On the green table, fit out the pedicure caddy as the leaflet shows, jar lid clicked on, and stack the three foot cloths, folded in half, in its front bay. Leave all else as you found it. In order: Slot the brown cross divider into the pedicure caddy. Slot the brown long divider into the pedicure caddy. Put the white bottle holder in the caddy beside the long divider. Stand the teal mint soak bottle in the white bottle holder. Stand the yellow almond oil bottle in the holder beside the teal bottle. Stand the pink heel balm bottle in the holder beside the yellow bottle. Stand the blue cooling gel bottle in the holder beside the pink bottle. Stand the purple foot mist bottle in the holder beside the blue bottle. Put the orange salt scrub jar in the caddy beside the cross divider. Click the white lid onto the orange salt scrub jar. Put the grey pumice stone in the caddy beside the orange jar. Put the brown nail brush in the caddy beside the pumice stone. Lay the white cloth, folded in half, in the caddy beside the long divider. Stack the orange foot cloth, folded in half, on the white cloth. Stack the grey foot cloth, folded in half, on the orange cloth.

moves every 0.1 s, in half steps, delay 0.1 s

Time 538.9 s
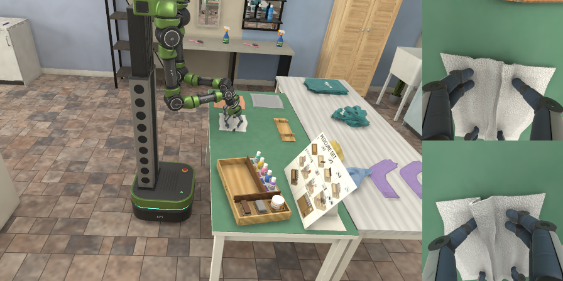C534 R559758680498600500400498501050t500465646i512533647m488531647e462701647 L559759720498600500600502499068t500544646i512458647m488459647e462701754

Rt500476498i500524497m500526497 Lt500519498i500481498m500480498
R500500500t500483498i500518497m500519497 Lt500516498i500486498m500487498
Rt500488497i500506498m500508498 Lt500512498i500493498m500496499
R500498500t500493498i500499500m500499500 Lt500508498i500500499m500501500
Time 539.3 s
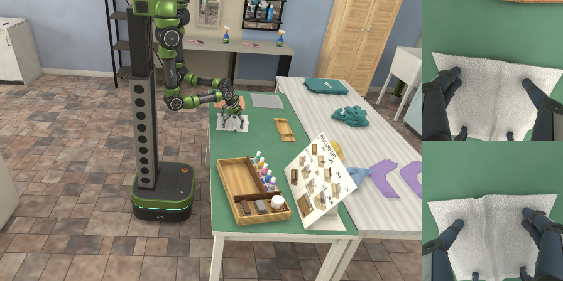C534 R558759680498600500400498501107t500438645i512561646m488561646e462701647 L558759720498600500600502499111t500563645i512436647m488436647e462701754

Rt500497499i500496501 Lt500502500i500502501
R498496500t500503501m500496501 Lt500489502i500507502m500507502
Rt500507502 Lt500480503i500512503m500512502
Lt500478503i500514502m500514502
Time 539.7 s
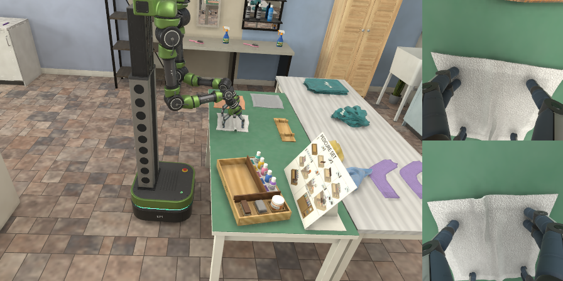C534 R559758680498600500400498501112t500432644i512561646m488561646e462701647 L559759720498600500600502499115t500568645i512435647m488437647e462701754

Lm500510501
Rt500502500 Lt500492500i500506500m500505500
L496502500t500497499i500502499m500501499
Lt500499499i500500499m500499499
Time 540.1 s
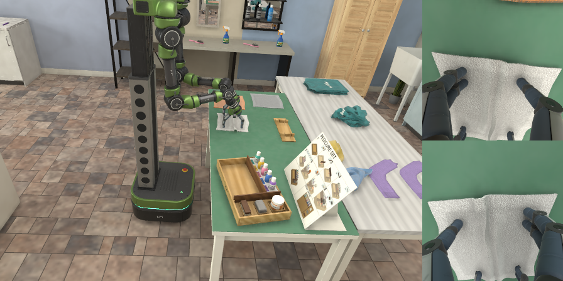C534 R559758680498600500400498501105t500439645i512560647m488560647e462701647 L559758720498600500600502499086t500552647i512448648m488449648e462701754

Lm500499499
Li500500499m500500499
Lt500499499
Lt500500499
Lt500499500
Li500501500
Rt500496500i500504500m500504500
Rt500488500i500512500m500512500 Lt500502500i500497500m500497500
R498500500t500488500 L498498500t500508500i500491500m500491500
Ri500508500m500509500 Lt500513500i500488500m500487500
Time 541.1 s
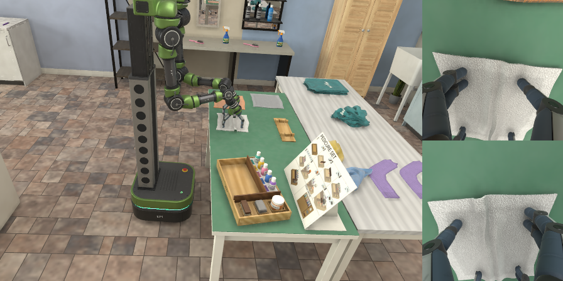C534 R559758680498600500400498501113t500434645i512565647m488564647e462701647 L559759720498600500600502499087t500553646i512448647m488449647e462701754

Rm500503500 Lt500513500i500489500m500488500
Lt500511499
Lt500508499
hold
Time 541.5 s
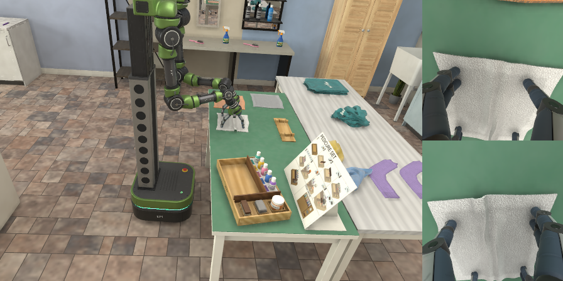C534 R559758680498600500400498501126t500426645i512573647m488573647e462701647 L559758720498600500600502499112t500565646i512436647m488436647e462701754

Lt500504499
Lt500497501i500502501m500502501
Lt500489502i500507501m500507501
Lt500482503i500512502m500512502
Lt500481503i500512502m500513502
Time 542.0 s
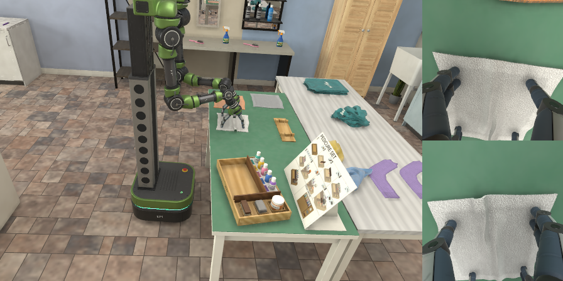C534 R559758680498600500400498501126t500426645i512573647m488573647e462701647 L559758720498600500600502499113t500567646i512436648m488437648e462701754

Lt500488501i500508501m500508501
Lt500495500i500502500m500502500
Lt500500499i500499499m500498499
Lt500502499
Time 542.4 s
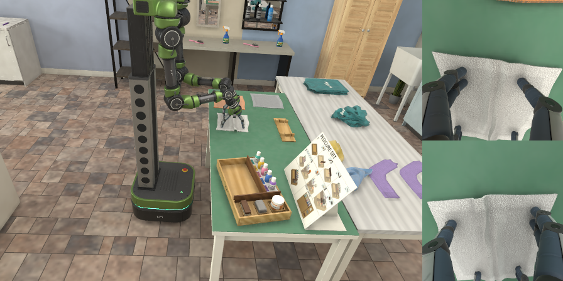C534 R559758680498600500400498501126t500426645i512573647m488573647e462701647 L559758720498600500600502499089t500553648i512447649m488448649e462701754

Lt500503499i500497499m500497499
Li500498499m500498499
Lt500503499i500498499m500498499
Li500498499
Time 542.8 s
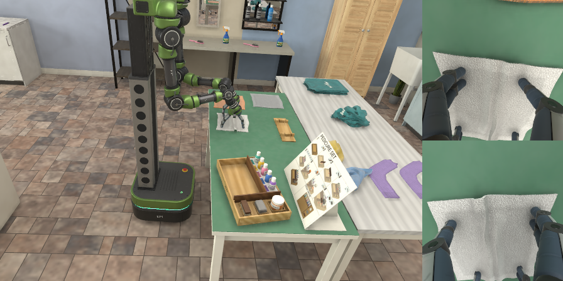C534 R559758680498600500400498501126t500426645i512573647m488573647e462701647 L559758720498600500600502499094t500555647i512445648m488445648e462701754

R500500500500500502500
R500498500500500504500 L500498500500500504500
R500498500500500506500 L500496500500500506500
R500496500501500508500 L502496500501500510500
R502498500501500508500 L502498500t500511499i500492499m500491499
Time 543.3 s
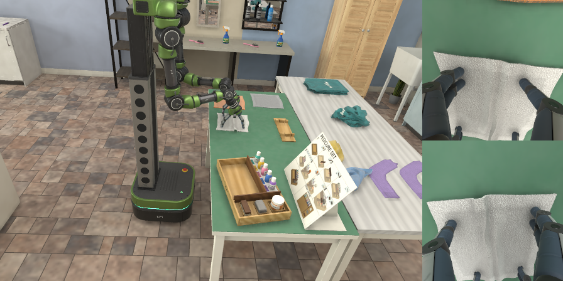C534 R559758680496600500400496501126t500426645i512573647m488573647e463701647 L559758720497600500600503499096t500557646i512443647m488444647e463701753

R506498500 L506498500t500512499
R510500499 L508500499t500513498
R514500499t500499500 L512500499t500510498i500497500
R518500499 L514500499m500499500
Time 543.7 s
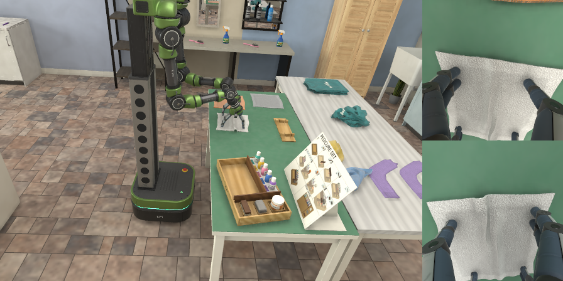C534 R559758680493600500400493501126t500427646i512573647m488573647e465700648 L559758720494600500600506499113t500566646i512436646m488436647e465701752

R522500498t500497500 L514500499
R520500501 L514500499t500502500
R518502501t500496499 L512500499t500499500
R512502501t500496498 L508498499
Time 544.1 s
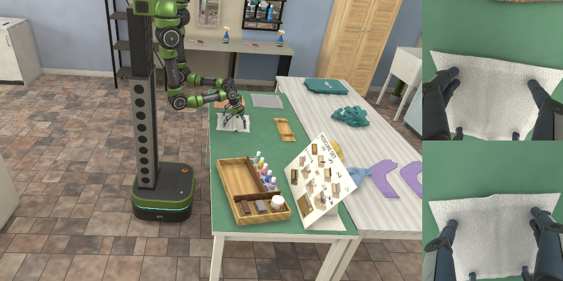C534 R562758680493600500400493501126t500428647i512573647m488573647e468700649 L562758720493600500600507499120t500572644i512435647m488435646e468701752

R508502499 Lt500498500
Rt500496497 L502500500t500498500
Rt500496498 Lt500498501
Rt500496498 Lt500498501
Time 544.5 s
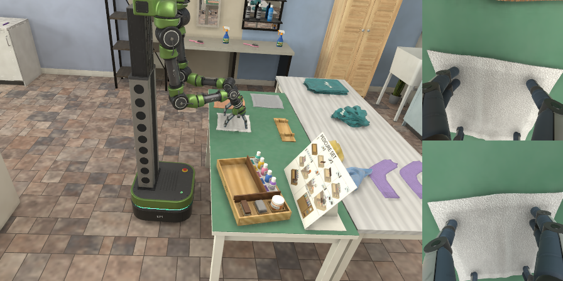C534 R564758680493600500400493501126t500427646i512573647m488573647e469700650 L563758720493600500600507499117t500569645i512435647m488435646e469700751

Lt500498501
hold
R500498500t500508500i500492500m500492500 L498496500t500492500i500508500m500508500
R500492500t500513500i500488500m500488500 L498492500t500488500i500512500m500512500
R498488500t500513501i500489500m500488500 L498488500t500488500i500512500m500512500
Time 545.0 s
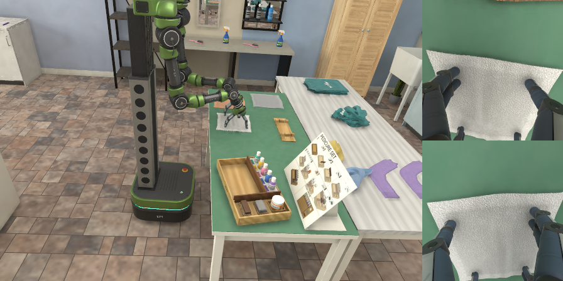C534 R564758680493600500400493501124t500427645i512569647m488569647e470700650 L563758720493600500600507499109t500564646i512438647m488438647e469700751

Rt500513500i500489499m500489499 Lt500488500i500512500m500512500
Rt500512500i500489500m500489500 Lt500488500i500512500m500512500
R496496500t500512500i500489500m500488500 Lt500488500i500512500m500512500
R496498500t500512500i500488500m500488500 Lt500488500i500512500m500512500
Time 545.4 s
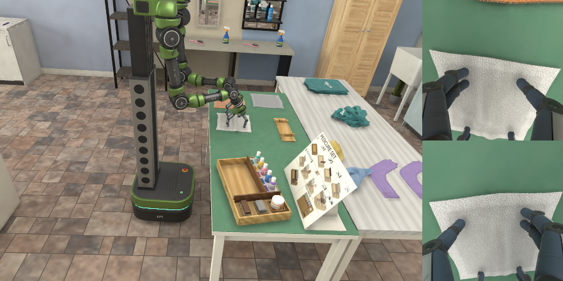C534 R564756680493600500400493501093t500444645i512554647m488554646e470700650 L563757720493600500600507499079t500549646i512453647m488453646e469700751

R496498500500502498500t500512500i500488500m500488500 L498498500t500488500i500512500m500512500
R496498500t500512500i500488500m500488500 L498498500500502498500t500488500i500512500m500512500
R494498500t500512500i500488500m500488500 Lt500488500i500512500m500512500
R494498500500500498500t500512500i500488500m500488500 L496498498t500488500i500512500m500512500
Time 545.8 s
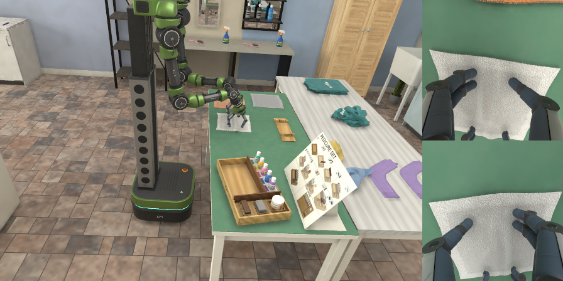C534 R564756680493600500400493502066t500458645i512541647m488541647e469700649 L563756720494600500600506499052t500535646i512467647m488467647e469700751

Rt500512500i500488500m500488500 Lt500497500i500502500m500502500
R494498500500500498500t500512500i500488500m500488500 Lt500490497i500507498m500507498
Rt500503500i500498500m500498500 L498498500500500498500t500499500i500501500m500501500
R494500500t500510497i500492498m500493498 Lt500491498i500507499m500507499
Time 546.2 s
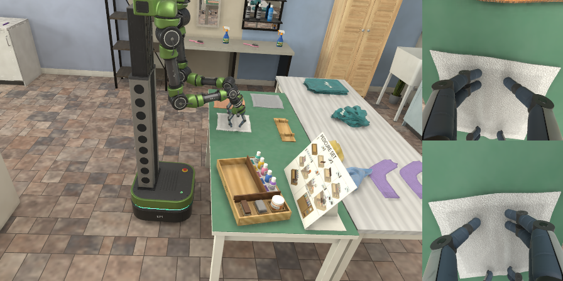C534 R563756680494600500400494502038t500472646i512527647m488527647e468700649 L563756720494600500600506498034t500525645i512475646m488475646e468701752

R494500498500502498500t500501500i500499500m500499500 L498498500500502498500t500500501i500500501m500500501
R494498498t500509498i500492499m500493499 L498498498500502498500t500496500i500503500m500503500
R494498498t500499501i500499501m500500501 Lt500502501i500499501m500499501
R494498500500500498500t500504499i500497499m500497499
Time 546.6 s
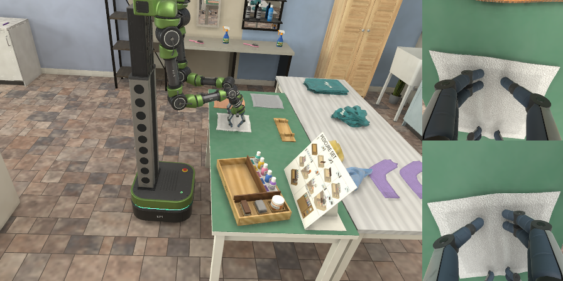C534 R563756680495600500400495503029t500477644i512523646m488523646e467700649 L563756720495600500600505497028t500522645i512477646m488477646e468701752

R494498500t500498501i500501500m500500501 L498498500500500498500
R494498500500500498500
R494498500500502498500i500501501 L496498500
L496498498500502498500
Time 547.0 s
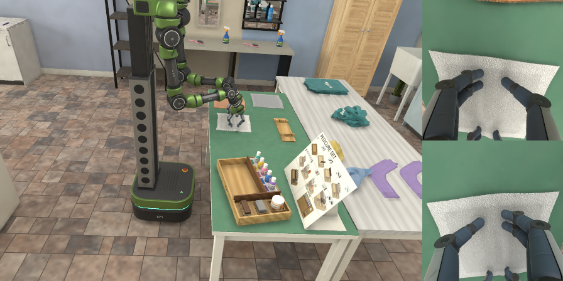C534 R562756680496600500400496503029t500477645i512523646m488523647e466700649 L563756720496600500600504497030t500524645i512477647m488477647e467701752

R494498498
hold
R494498498500500498500
L498498500500500498500
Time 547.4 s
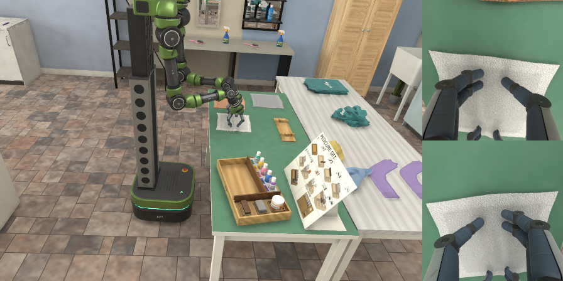C534 R561756680496600500400496503029t500477645i512523647m488523647e466700648 L563756720496600500600504496030t500524645i512477647m488477647e467701752

hold
R496500500
hold
R496500500
